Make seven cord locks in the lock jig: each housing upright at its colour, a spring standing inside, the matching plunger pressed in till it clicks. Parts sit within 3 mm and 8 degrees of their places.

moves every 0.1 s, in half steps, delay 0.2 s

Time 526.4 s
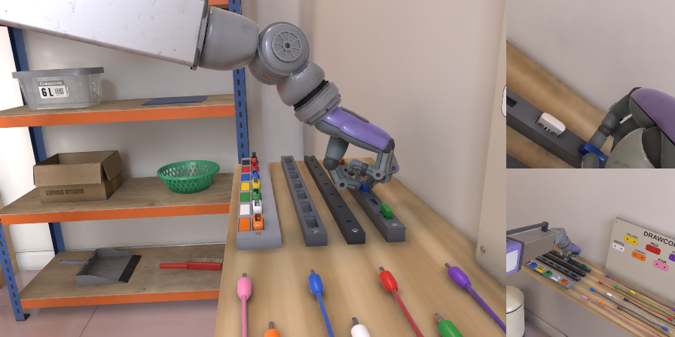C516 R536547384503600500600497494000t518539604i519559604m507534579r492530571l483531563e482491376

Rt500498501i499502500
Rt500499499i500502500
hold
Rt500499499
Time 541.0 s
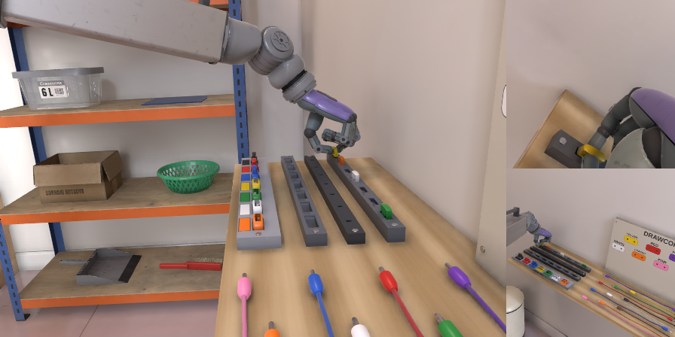C516 R535545432502600500600497494000t517538604i519556604m507534577r492529570l483531562e484489418

R430482434
R418492424
R412496418
R411498420
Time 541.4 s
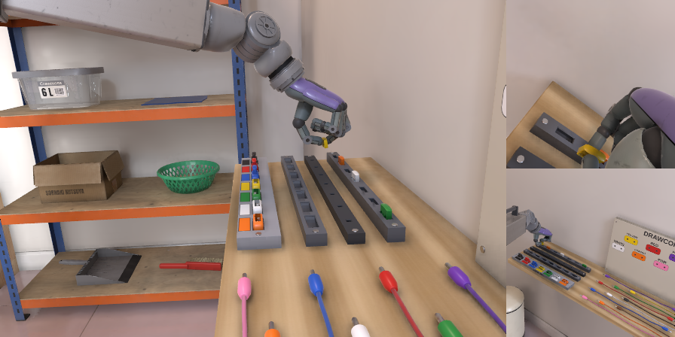C516 R528540424503600500600497494000t517538604i519556604m507534577r492529570l483531562e476484411

R411498420
R412498418
R418502424
R433506438
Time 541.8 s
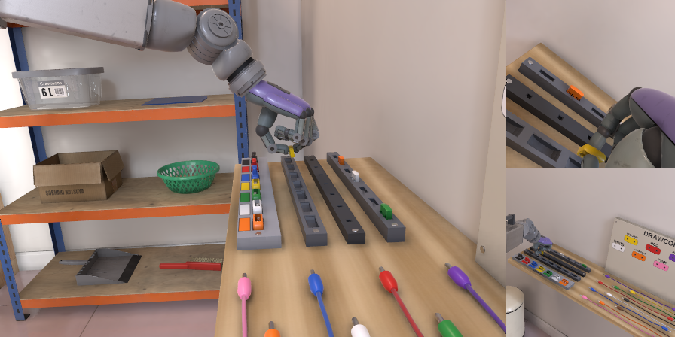C516 R511539409503600500600497494000t517538604i519556604m507534577r492529570l483531562e459484397

R454506458
R477504479
hold
hold
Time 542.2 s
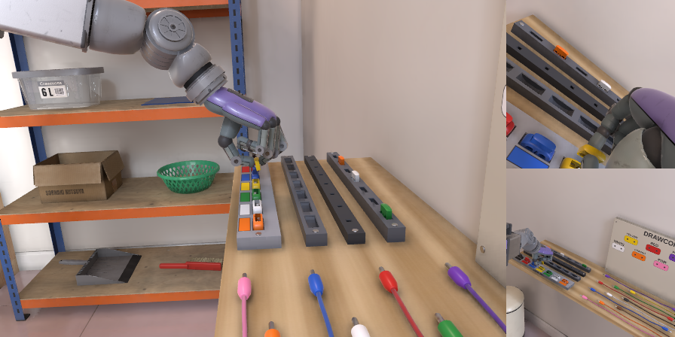C516 R497540396503600500600497494000t517538604i519556604m507534577r492529570l483531562e445484385

hold
R501502498506500505500
R503508499511500510500
R503510499509500509500
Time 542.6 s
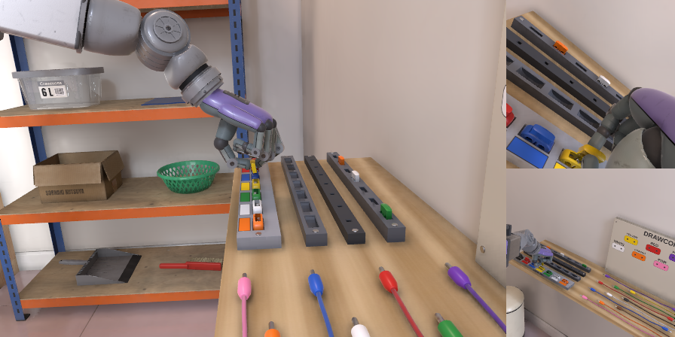C516 R497541395503600500600497494000t517538604i519556604m507534577r492529570l483531562e445484385

R501510498
R498506499
R498504499
hold
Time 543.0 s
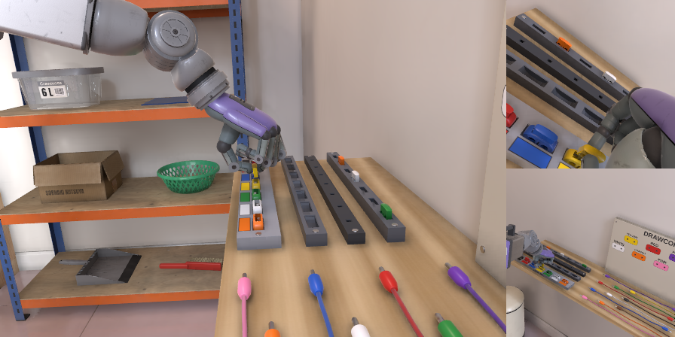C516 R497543396497600505600503494000t517538604i519556604m507534577r492529570l483531562e447485383

hold
hold
R499500497
R499502497
R499504497
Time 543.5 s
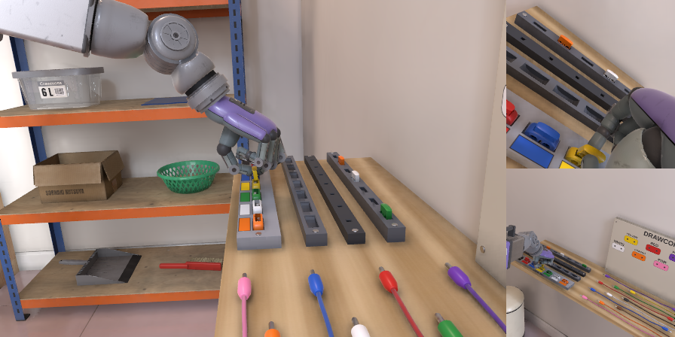C516 R497544396497600505600503494000t517538604i519556604m507534577r492529570l483531562e447485383

R498504499
R498504499
R498504499
hold
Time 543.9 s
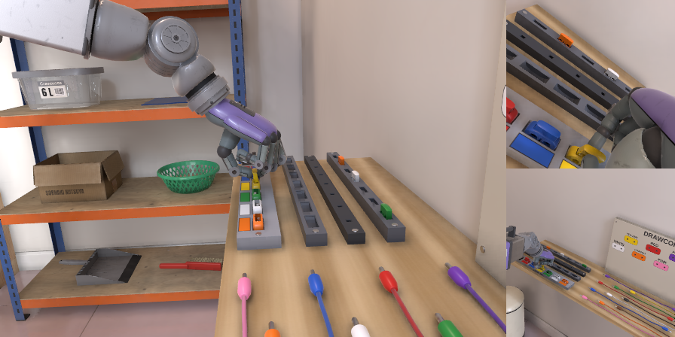C516 R497545395497600505600503494000t517538604i519556604m507534577r492529570l483531562e448486383

hold
hold
hold
Ri500498499
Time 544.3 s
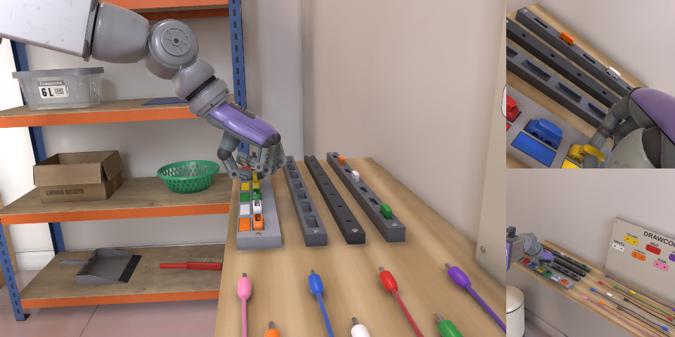C516 R497545396497600505600503494000t517538604i519556604m507534577r492529570l483531562e448487383

Rt500501500i500499500r500500499
Rt500499500i500501500r500499500
Rr499500500
Rt500499500i500501500r500500499
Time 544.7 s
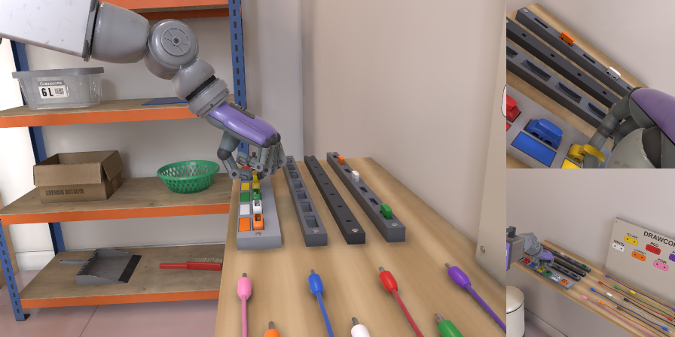C516 R497545396497600505600503494000t517538604i519557604m507534577r492529570l483531562e448487383

Rt500498500i500501500r500500499
Rt500496501i499503501
Rt500497500
Ri499503501m500501503r500501503l500500502
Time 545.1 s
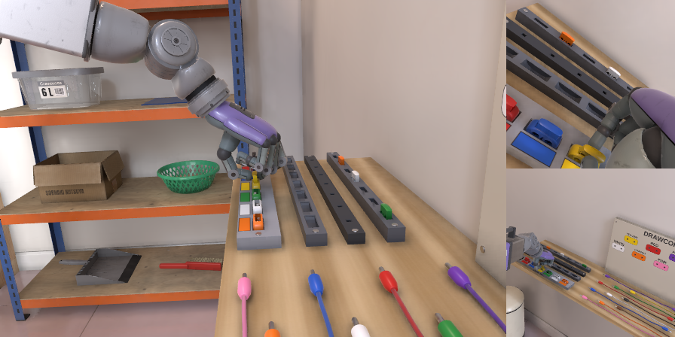C516 R497545396497600505600503494000t517536604i519558604m507534577r492529570l483531562e448487383

Rt500501499i500502500l499501506
Rm500501503
Rt500501500m500501503r499501503l500501505
Rm500501503r499501503
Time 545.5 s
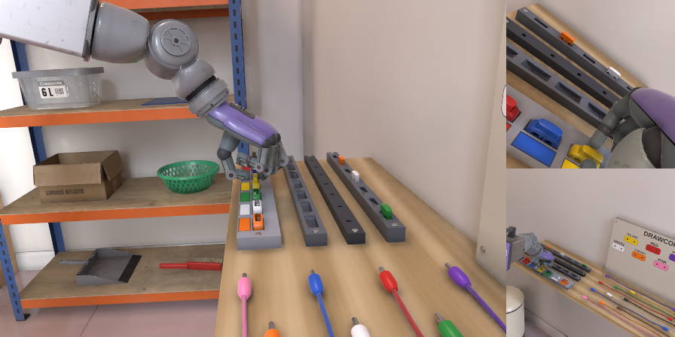C516 R497545396497600505600503494000t517533604i518561605m507534579r492530573l483531564e448487383

Rm500501503r499501503l500501502
Rm500501503r500501502l500501502
R498488499m500501503
R501478498
R503472495m500501502
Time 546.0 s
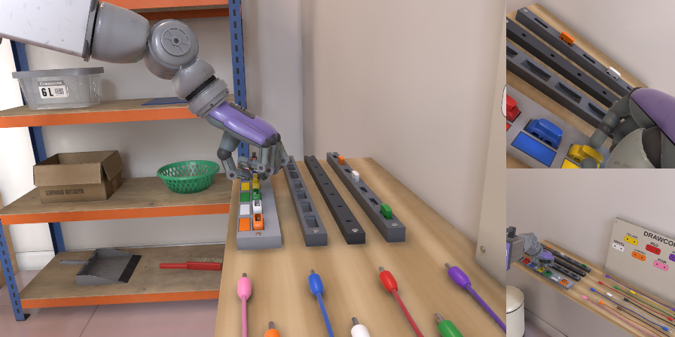C516 R497545396497600505600503494000t517534604i519562605m507536583r491531577l481532569e448487383

R510474489
R530480468496500495500
R553486446489500490500
R573492430491500491500
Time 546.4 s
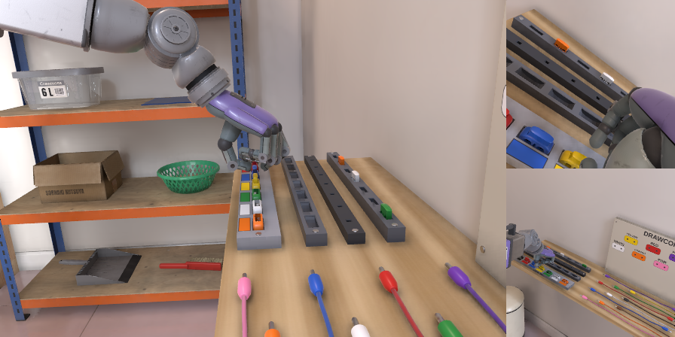C516 R498541395497600505600503494000t517534604i519562605m507537586r492532578l482532570e448483382

R581496423
R585498418
R584498417
R583498419
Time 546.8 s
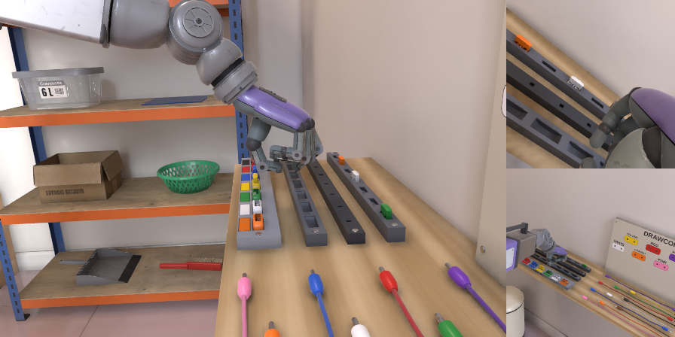C516 R511539383502600500600498494000t517534604i519562605m507537586r492532578l482532570e458483375

R579500422
R567506431
R554514445
R534522466
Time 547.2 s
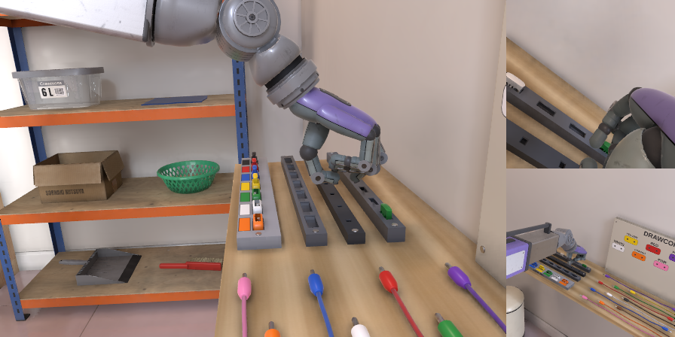C516 R528540367502600500600498494000t517534604i519562605m507537586r492532578l482532570e475484362

R515528483
R503526495
R496520498
R496510498
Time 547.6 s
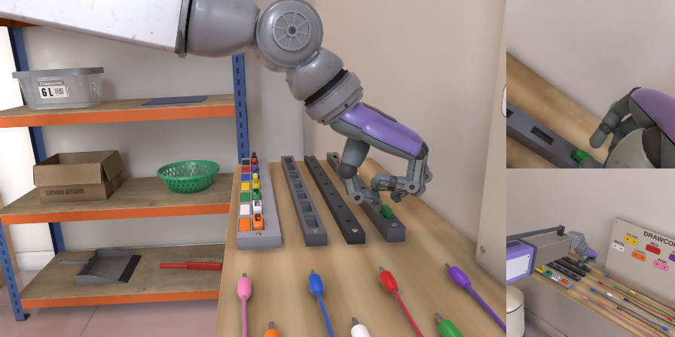C516 R536543360502600500600498494000t517534604i519562605m507537586r492532578l482532570e483488356

hold
R498498499
hold
hold
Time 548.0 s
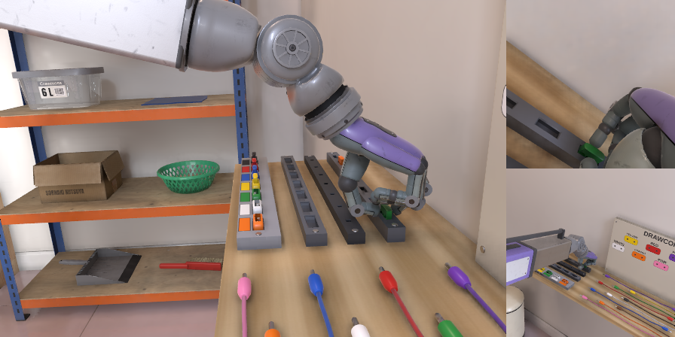C516 R536547360502600500600498494000t517534604i519562605m507537586r492532578l482532570e483491356

R498494499
hold
hold
R498500499
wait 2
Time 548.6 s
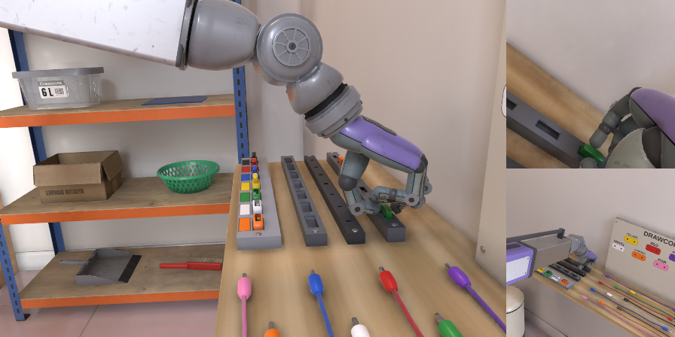C516 R536547360502600500600498494000t517534604i519562605m507537586r492532578l482532570e483490356

R497498496
hold
hold
R498498499
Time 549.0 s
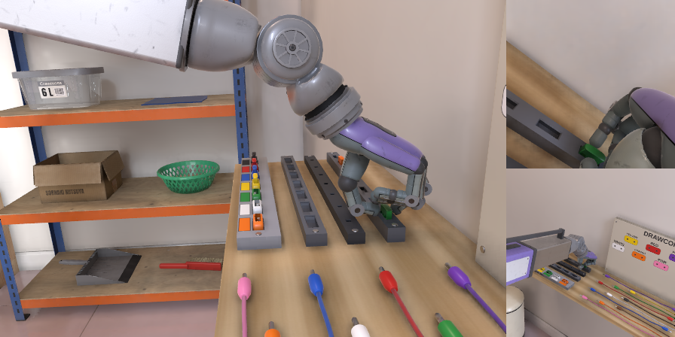C516 R536547360502600500600498494000t517534604i519562605m507537586r492532578l482532570e483491356

Rt500502500i500498500
Rt500505500i500495499
Ri500498499
Ri500500499
Ri500501500
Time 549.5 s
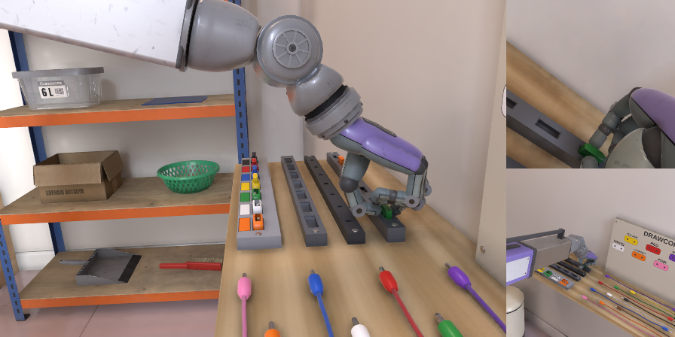C516 R536547360502600500600498494000t517537604i518560605m507537586r492532578l482532570e483491356

Rt500501500
Rt500501500
Rt500502500
hold
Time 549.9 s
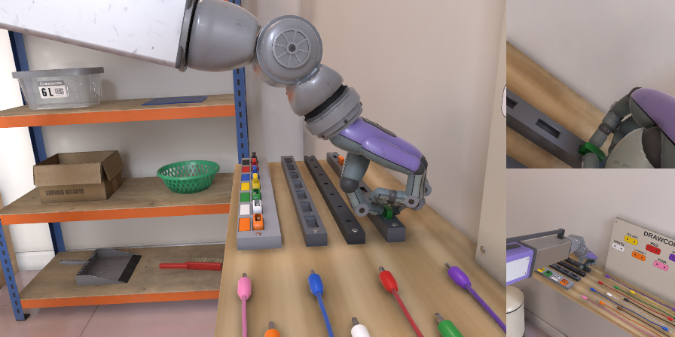C516 R536547360502600500600498494000t517539604i519561604m507537586r492532578l482532570e482491356

Rt500500499
Ri500497498m500499499r500499499l501500499
Rm500498496r500499496l501499497
Rl502499496
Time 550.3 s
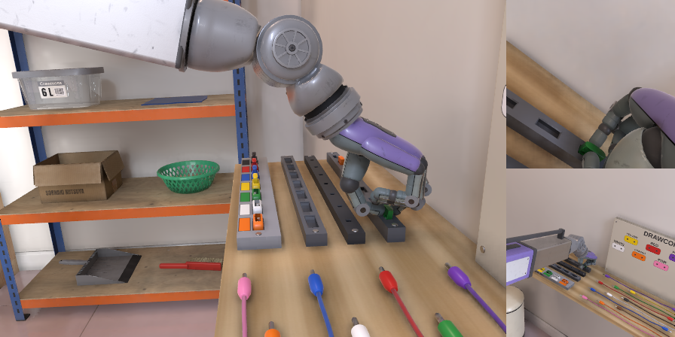C516 R536547360502600500600498494000t517540604i519561605m507537586r492532578l482532570e482491356

Rm500498496r500499496l501499496
Rt501502499i500499500m500498496r500499496l501500497
Rm500498496r500499496l501500497
Rm500499496r500499496
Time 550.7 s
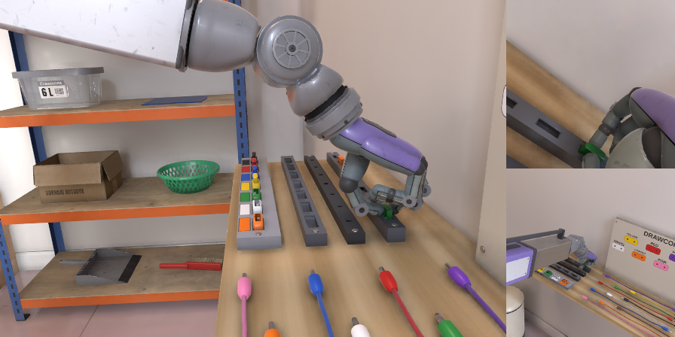C516 R536547360502600500600498494000t517539604i519559603m507535582r492530574l483531566e482491356

Rr500500496
R498496499i500498499
R498488499m500500499
R498480499
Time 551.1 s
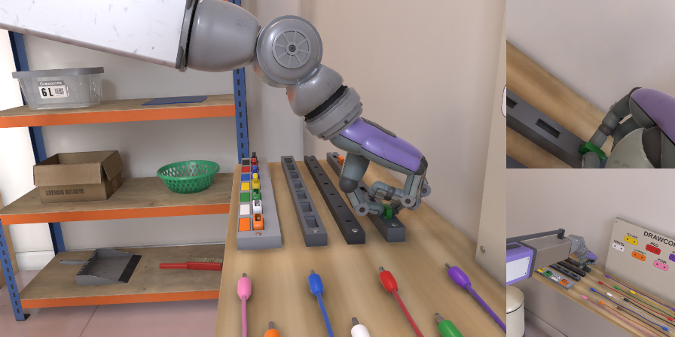C516 R536547360502600500600498494000t518540603i519560604m507533578r492530570l483531563e482491356

R493468501
R486462506
R463468519
R441478535
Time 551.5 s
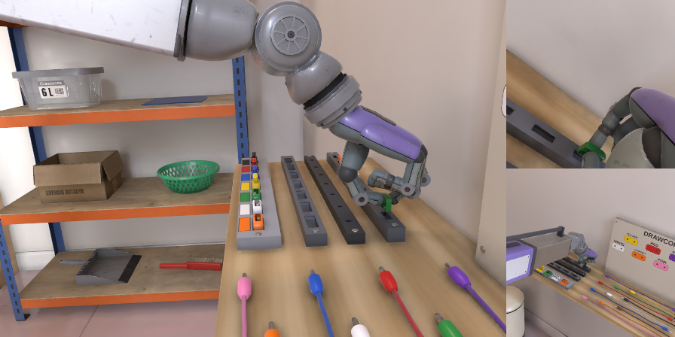C516 R535543360502600500600498494000t518540603i519559604m507533577r492530570l483531562e482488356

R422488545
R415494550
R413498550
R412498551
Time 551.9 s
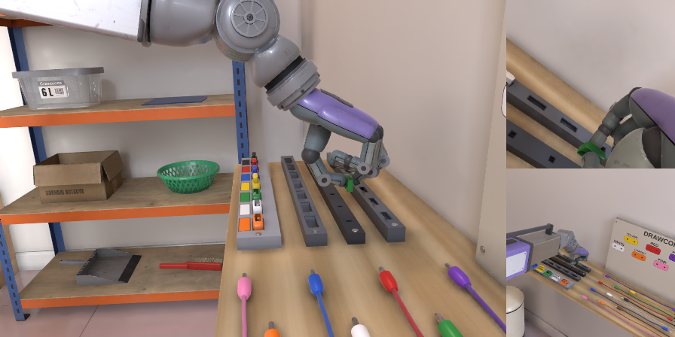C516 R524539367502600500600498494000t518540603i519559604m507533577r492530570l483531562e472484361

R411498553
R413498550
R426502543
R442506533
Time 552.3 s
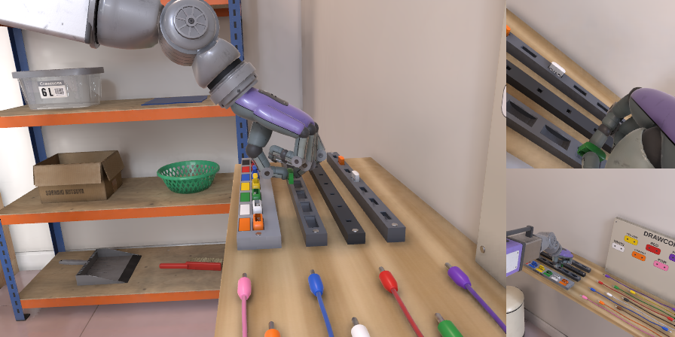C516 R507539377503600500600497494000t518540603i519559604m507533577r492530570l483531562e456483369

R466506518
R486502506
hold
hold
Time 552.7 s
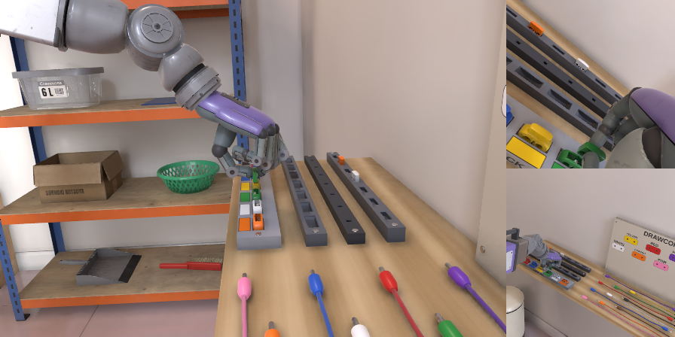C516 R497540383503600500600497494000t518540603i519559604m507533577r492530570l483531562e444484374

hold
R500504500
R500510500
R500512500
R498510499
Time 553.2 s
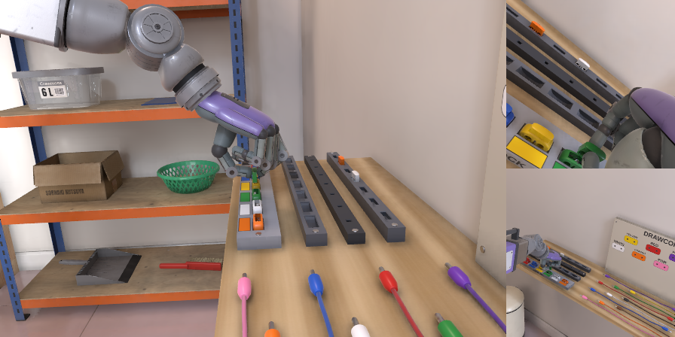C516 R497541383502600500600498494000t518540603i519559604m507533577r492530570l483531562e444484375

R498506499
R498504499
hold
hold
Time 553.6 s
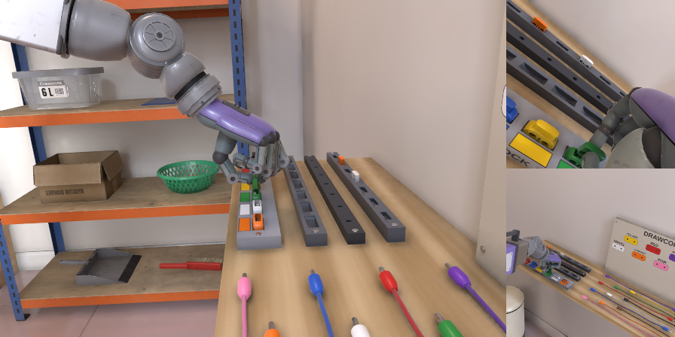C516 R497543383502600500600498494000t518540603i519559604m507533577r492530570l483531562e445486375

hold
R499500497
R499504497
R498506499
R498506499
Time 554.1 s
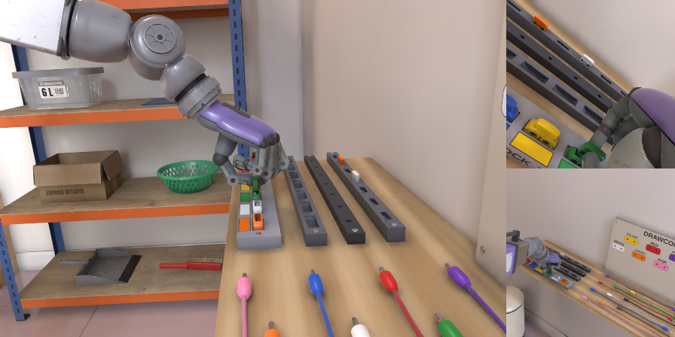C516 R497544383502600500600498494000t518540603i519559604m507533577r492530570l483531562e445486375

R498504499
R498502499
R498500499
hold
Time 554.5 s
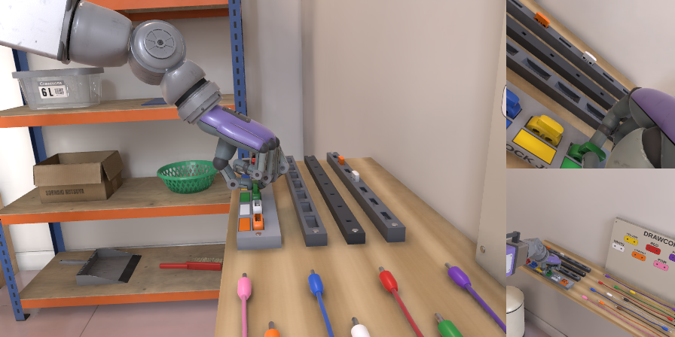C516 R497545383502600500600498494000t518540603i519559604m507533577r492530570l483531562e445487375

hold
Rt500501500i500499500r500500499
Rt500500499i500500501r500500501l500500501
Rt500499500i500501500r499500500l499500500
Rt500499500r500500499l501500500
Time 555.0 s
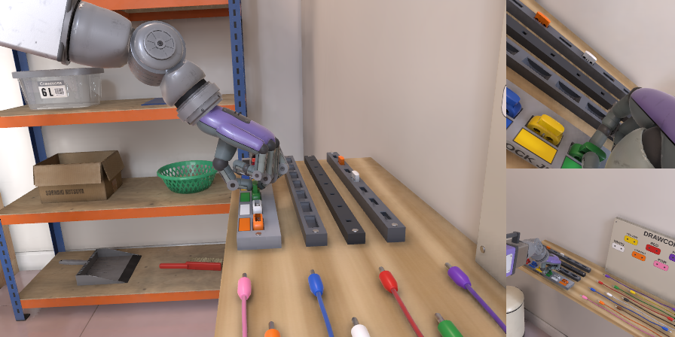C516 R497545383502600500600498494000t518540603i519559604m507533577r492530570l483531562e445488375

Rt500499500i500501499r500500499l501500500
Rt500498500i500502500l501500500
hold
Rt500498500i500501500m500500502r500500501l500500502
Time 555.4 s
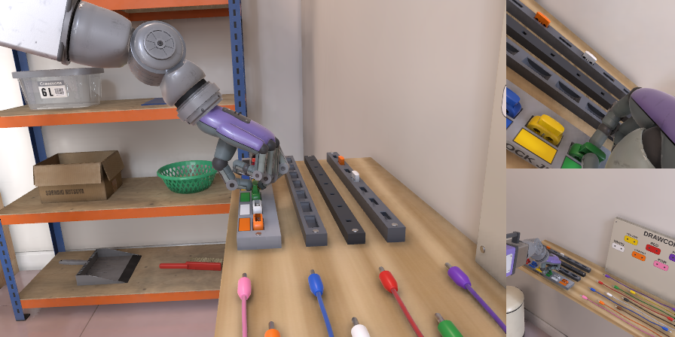C516 R497545383502600500600498494000t518538603i519560604m507533577r492530570l483531562e445488375

Rt500498500m500501505r499501503
Rt500498501i500500501m500501506r499500505l500500502
Rt500498501r499500505l500501502
Rm499501503r500501504l500501502
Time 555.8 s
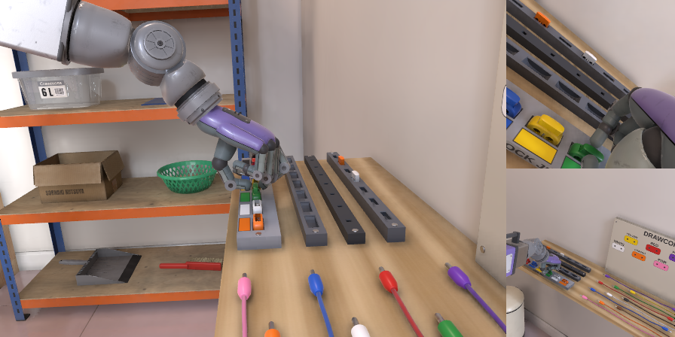C516 R497545383502600500600498494000t518536603i519562604m507533579r492530571l482531563e445488375

R499494497m499502504r500501503l500501506
R499484497
R501474498l500501504
R506472501
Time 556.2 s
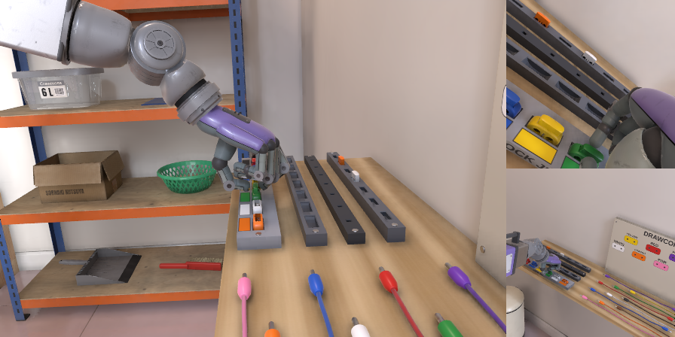C516 R497545383502600500600498494000t518535604i519562605m506535584r491531577l482532566e445487375

R526478507
R557484516
R585490526l500500501
R601496530
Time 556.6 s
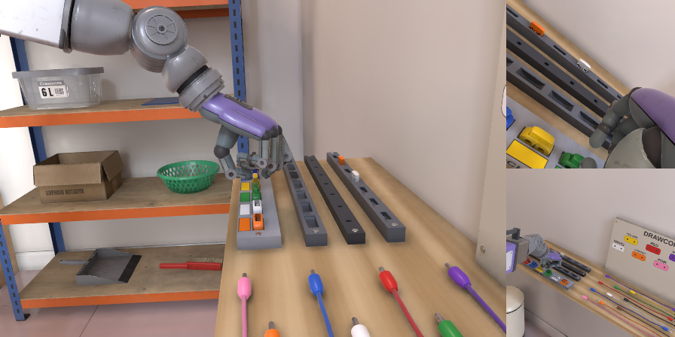C516 R499541384502600500600498494000t518534604i519562605m506536586r491531578l482532570e446484375

R608498531
R606498530
R595502529
R582508525
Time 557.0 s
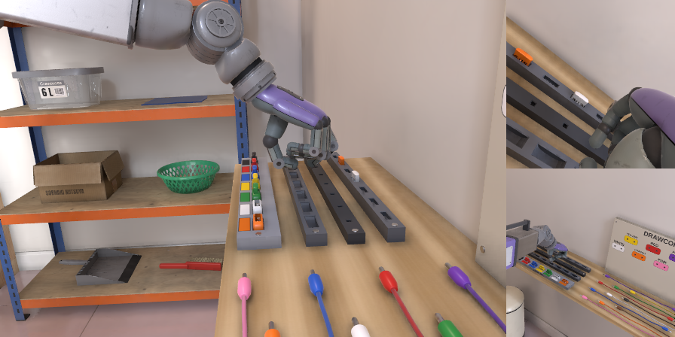C516 R518540390502600500600498494000t518534604i519562605m506536586r491531578l482532570e465484381

R557518516
R529526509
R510528503
R500522500
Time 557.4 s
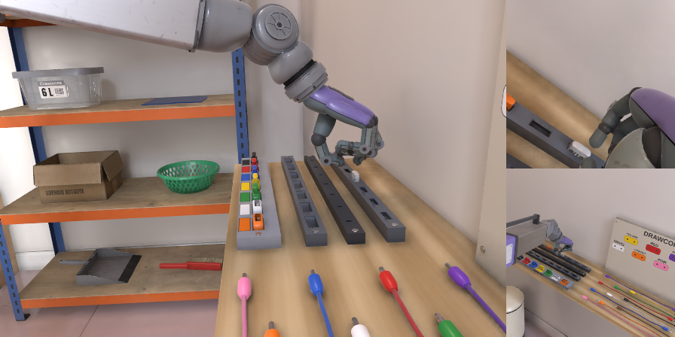C516 R534542395502600500600498494000t518534604i519562605m506536586r491531578l482532570e482486386

R498516499
hold
hold
hold
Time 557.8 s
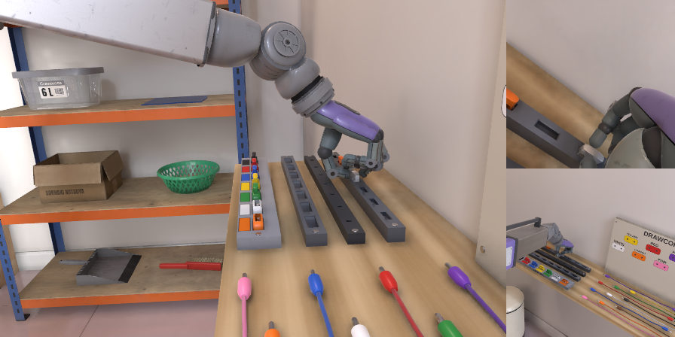C516 R536547396502600500600498494000t518534604i519562605m506536586r491531578l482532570e483491387

Rt500503500i500496499
Rt500505500i500495499
Ri500499500
Ri500501500
hold
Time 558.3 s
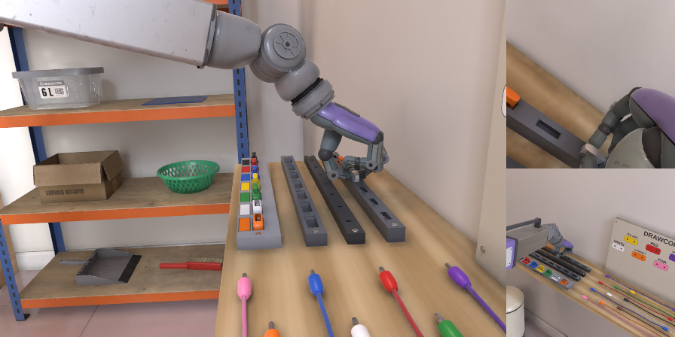C516 R536547396502600500600498494000t518537604i519560605m506536586r491531578l482532570e483491387

Rt500501500
Rt500502500
hold
Rt500502500
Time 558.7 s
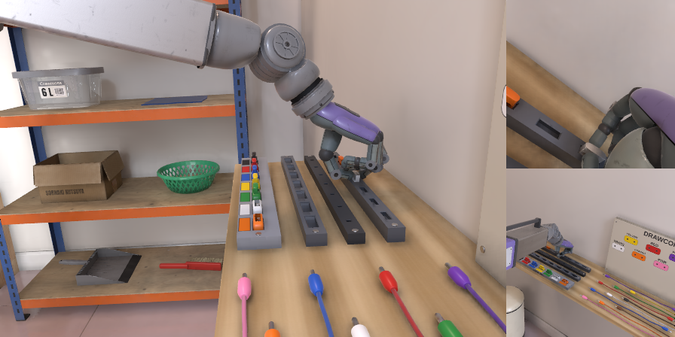C516 R536547396502600500600498494000t518539604i519561605m506536586r491531578l482532570e483491387

Rt500498499i500498499
Rt500499498i500496498m500499497r500499496l501500498
Rm500498496l501499496
Rt500501499m500498496r500499496
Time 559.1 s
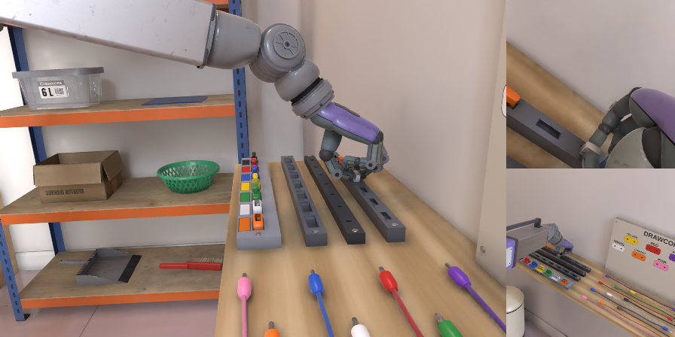C516 R536547396502600500600498494000t518540604i519561605m506536587r491531578l482532570e483491387

Rt500502500m500498496r500499496l501499496
Ri500499500m501499496r500499496l501500497
Rr500499496l501500497
Rm500500497r500499496
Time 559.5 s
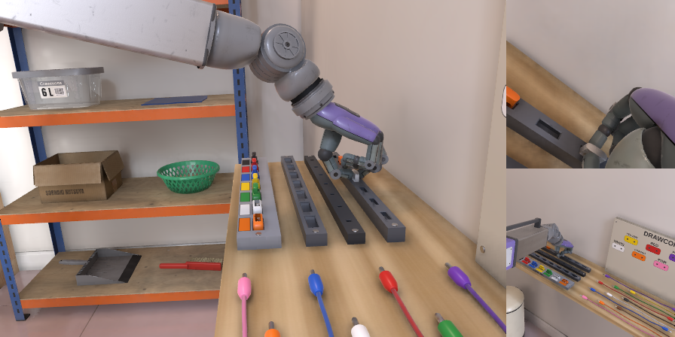C516 R536547396502600500600498494000t518539603i519559603m506534582r492530574l482531566e483491387

Rt500502499m500500497r500500497
R499494497r500500497
R499484497
R495474497
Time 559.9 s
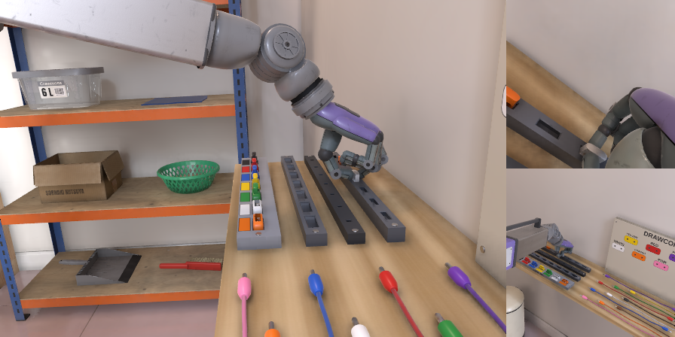C516 R536547396502600500600498494000t517539603i519559604m507534578r492529571l483531563e483491387

R491464495t501502499
R476464485
R452472471
R430482457
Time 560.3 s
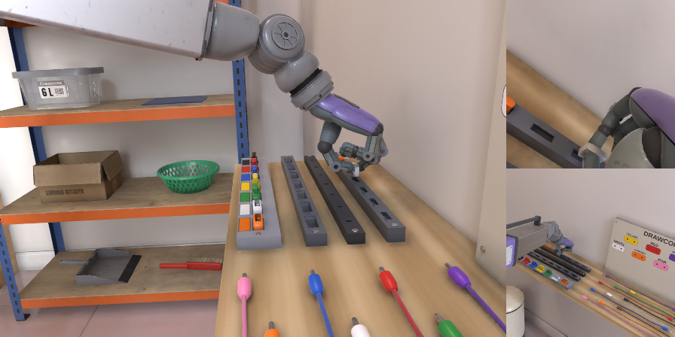C516 R535544396502600500600498494000t517540603i519559604m507534577r492529570l483531562e482487387

R416490449
R413496446
R411498445
R413498446
